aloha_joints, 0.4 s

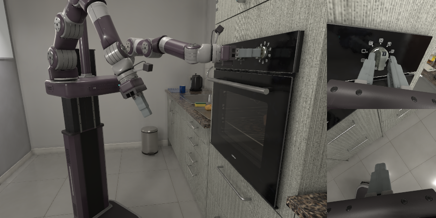R joints 3 37 5 107 66 12 93, 556 -171 1140, 43 17 -89, 37 -93 0, 0. L joints -16 69 14 21 74 -42 111, 826 122 1339, 91 41 -1, 41 -91 -1, 28. Torso joints 912. Camera 1001 -668 1310, -58 78 -23, 80 60 -1
[-0.275, 1.199, 0.252, 0.373, 1.287, -0.735, 1.940, 0.30, 0.049, 0.651, 0.089, 1.868, 1.152, 0.212, 1.619, 0.00, 0.912]

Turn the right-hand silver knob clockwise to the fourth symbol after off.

[-0.270, 1.260, 0.187, 0.351, 1.306, -0.726, 1.910, 0.30, 0.049, 0.655, 0.084, 1.868, 1.144, 0.213, 1.628, 0.00, 0.912]
